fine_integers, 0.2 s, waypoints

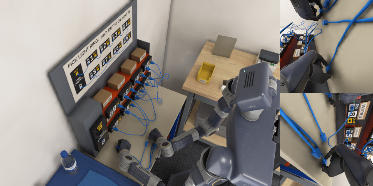R 413 -64 12, -2 -71 -70, 100 -3 0, 6, tips 15 32 123, 16 63 124, 6 44 73, -10 40 65, -21 39 59. L 592 130 12, 71 -4 -70, 5 100 -1, 6, tips 15 -32 123, 16 -63 124, 6 -44 73, -10 -40 65, -21 -39 59. Base. Camera 194 637 1280, 30 -58 -76, -89 -46 1
41275,-6376,1211,17905,17302,-7431,647,1501,3168,12271,1578,6264,12380,621,4366,7298,-991,4000,6510,-2102,3914,5869,59191,12965,1236,570,23516,-335,631,1501,-3174,12310,1585,-6256,12420,607,-4353,7299,-978,-4008,6484,-2124,-3935,5857,0,0,0

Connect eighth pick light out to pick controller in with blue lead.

41257,-6398,1158,17910,17321,-7438,0,1554,3774,12179,1627,5635,12291,618,4338,7062,-992,4049,6299,-2130,3915,5634,59183,12990,1142,562,23527,-328,46,1524,-3450,12252,1593,-5913,12349,630,-4362,6950,-979,-4008,6184,-2074,-3936,5551,-6,-1,0
